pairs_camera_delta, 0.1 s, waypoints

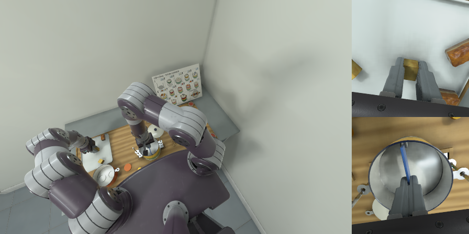R -178 186 783, 0 53 85, -91 36 -22, 2. L -578 231 860, 0 53 85, -40 -78 49, 23. Base. Camera 890, 0 -53 -85

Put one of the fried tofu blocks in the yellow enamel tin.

R: position x=+1 y=+9 z=+14 rotation rx=-0.2 ry=-0.5 rz=+0.1 grip=-2 | L: position x=+0 y=+0 z=+0 rotation rx=-0.2 ry=+0.1 rz=-0.1 grip=-1 | base forward=+0 left=-1 turn_left=+0.0
